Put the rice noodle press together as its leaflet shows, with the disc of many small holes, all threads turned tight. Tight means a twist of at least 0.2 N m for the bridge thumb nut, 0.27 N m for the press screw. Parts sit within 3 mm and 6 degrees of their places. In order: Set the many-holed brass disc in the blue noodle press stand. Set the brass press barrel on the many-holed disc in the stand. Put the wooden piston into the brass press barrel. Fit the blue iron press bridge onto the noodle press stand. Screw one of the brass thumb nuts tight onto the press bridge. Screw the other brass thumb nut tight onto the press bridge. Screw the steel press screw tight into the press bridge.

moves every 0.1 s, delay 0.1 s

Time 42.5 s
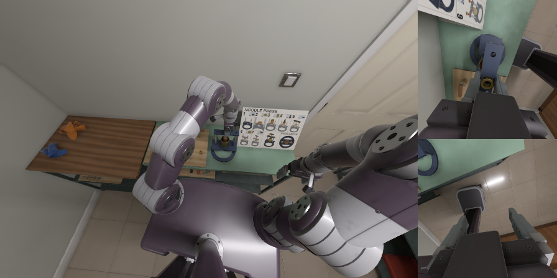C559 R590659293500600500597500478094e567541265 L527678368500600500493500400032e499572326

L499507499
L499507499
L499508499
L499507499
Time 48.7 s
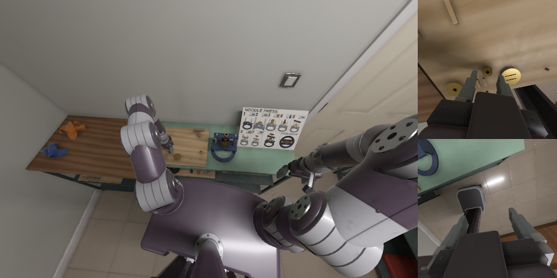C559 R591658293500600500597500478094e567541266 L430724362500600500586500449046e437601341

Re500501500 L500516499e499515506
L501516499
L501513499
L500509499
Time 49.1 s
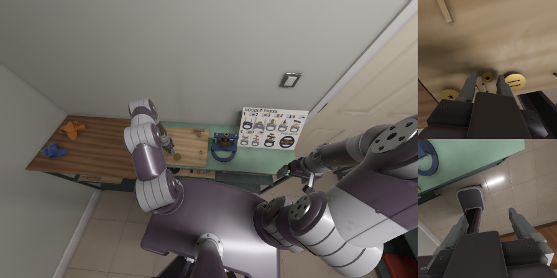C559 R591658293500600500597500478094e567541265 L430731362500600500586499449046e437607343

L500504499
hold
hold
L500499499501500500470
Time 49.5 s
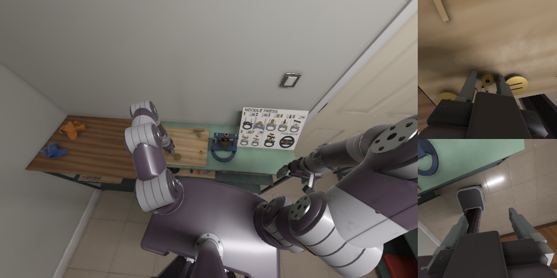C559 R591658293500600500597500478094e567541266 L430733362500600500586500449046e437610343

hold
hold
hold
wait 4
L502499499
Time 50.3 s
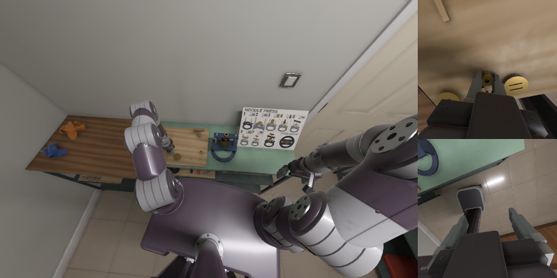C559 R591658293500600500597500478094e567541266 L430733362500600501586500449026e437609343

hold
hold
hold
L500487499500499500500
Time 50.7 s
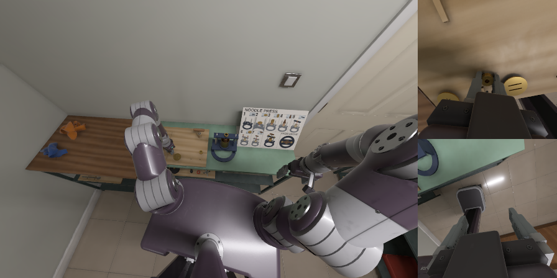C559 R591658293500600500597500478094e567541266 L431733362500600501586500449026e437609343

L501475499500497500500
L505463499500492500500
L511456498499485500500
L520455497499482500500
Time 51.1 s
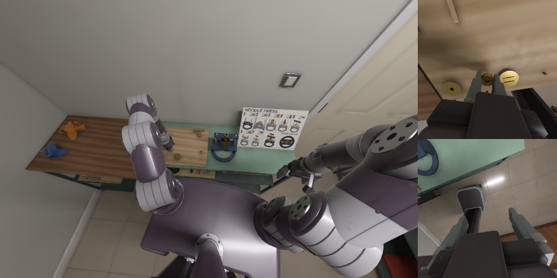C559 R591658293500600500597500478094e567541265 L432722362500600501590500457026e438600342

L529459496499482500500
L535464495499481500500
L539469494500481500500
L542473493500481500500
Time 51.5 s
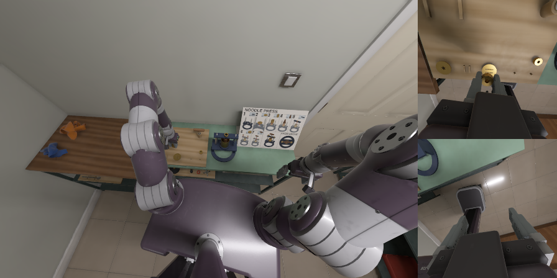C559 R591658293500600500597500478094e567541266 L445705361499600501599501484026e448584339

L544476492499481499500
L546478493499481499500
L546480493500482499500
L546481493500482499500
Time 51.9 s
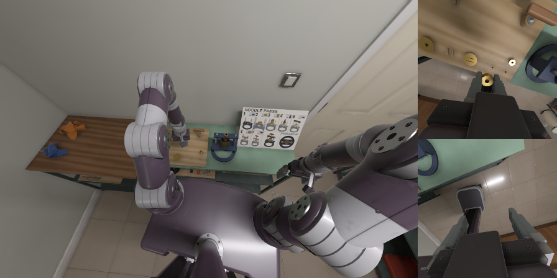C559 R591658293500600500597500478094e567541266 L464695358499600500599501512026e462573336

L547482493500481499500
L547482492500481500500
L547482493500481500500
L547481493500481499500
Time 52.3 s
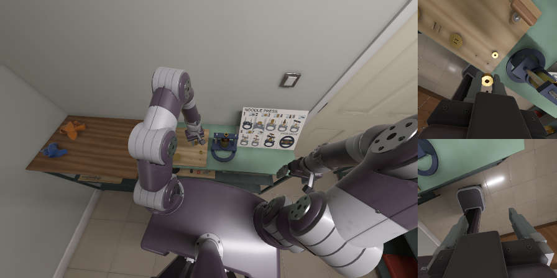C559 R591658293500600500597500478094e567541266 L484688355499600501592501539026e476567330

L547482493500481499500
L548483496500481499500
L548484499500481499500
L548486502499482499500
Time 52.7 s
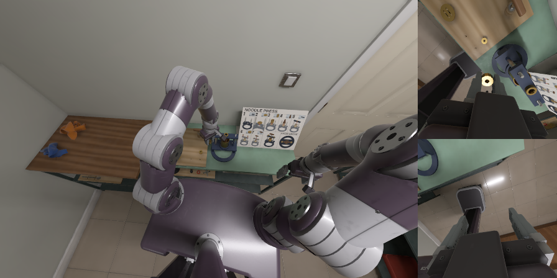C559 R590658293500600500597500478094e567541266 L504680354499600501578501563026e487563323

L549487507500482499500
L548490511500481499500
L547492515500481499500
L545495519500482499500
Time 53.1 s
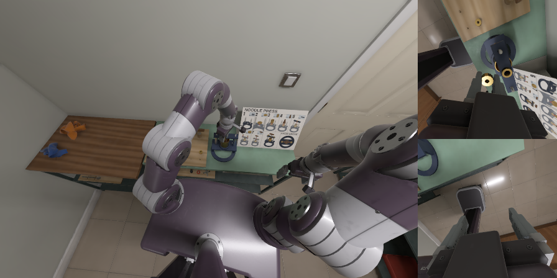C559 R590658293500600500597500478094e567541266 L524676357499600500558501582026e497565321

L542497521501483499500
L533498518501486499500
L522499513501490499500
L511499507501494499500
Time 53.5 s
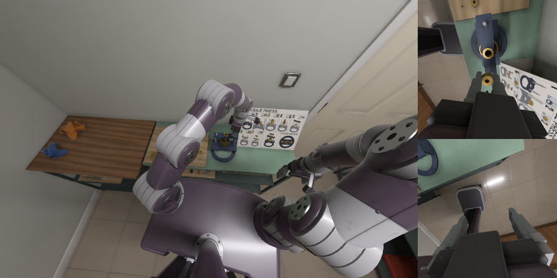C559 R590659293500600500597500478094e566541265 L540674365499600499538501593026e505574323

hold
hold
hold
hold
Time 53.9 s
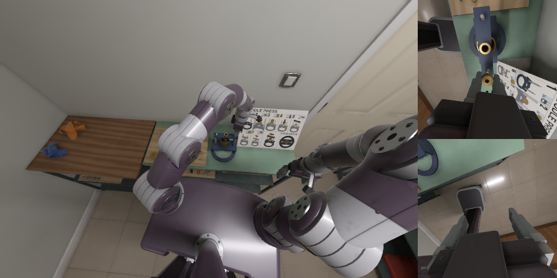C559 R590658293500600500597500478094e567541266 L542674366500600500534500594026e507576324

hold
L498499500
hold
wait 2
L498506499
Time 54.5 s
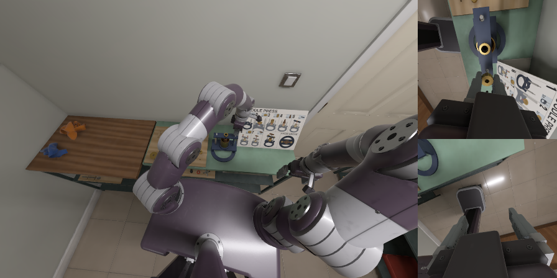C559 R590658293500600500597500478094e567541266 L542675367500600500534500594026e506576324

L498512499501500500500
L498512500
L498510499
L499509499
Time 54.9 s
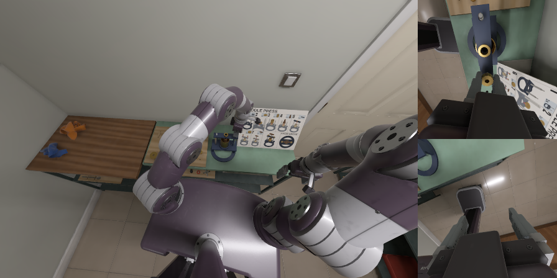C559 R590659293500600500597500478094e567541265 L542679367499600501534500594026e507578325

L499509499500504500500
L499505499500522500500
L498502499500542499500
L498502499500552500500
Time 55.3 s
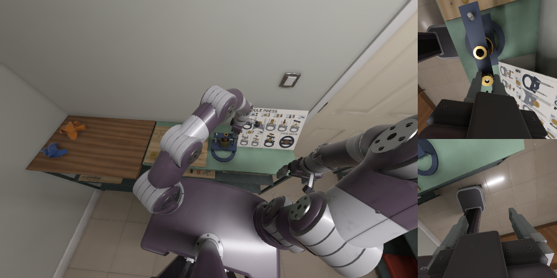C559 R590658293500600500597500478094e567541266 L542682367500600501554499584026e508580326

L498502499500554500500
L498502499500554500500
L498502499500554500500
L498502499500554500500
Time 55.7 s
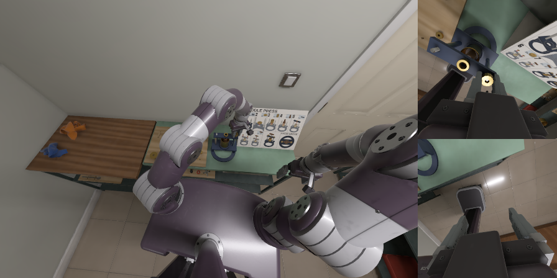C559 R590659293500600500597500478094e567541266 L542682367500600501598500520026e508580326

L498502499500554500500
L498502499500554500500
L498501500500554501500
L498501500500554501500
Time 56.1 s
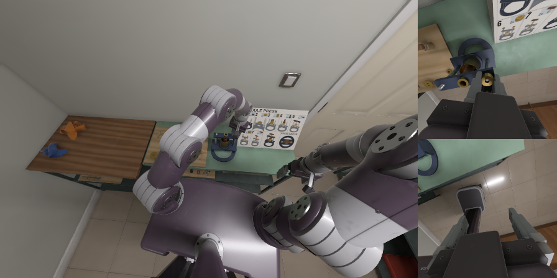C559 R590659293500600500597500478094e567541266 L542682367500600501582500443026e507580326

L498501500500554500500
L498501500500554500500
L498501500500554500500
L498501500500554500500
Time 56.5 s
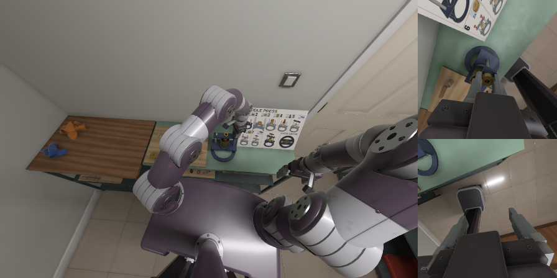C559 R590658293500600500597500478094e567541266 L542682367500600501517501401026e507580326

L498501500500554500500
L498501500500554500500
L498501500500554500500
L498501500500553500500
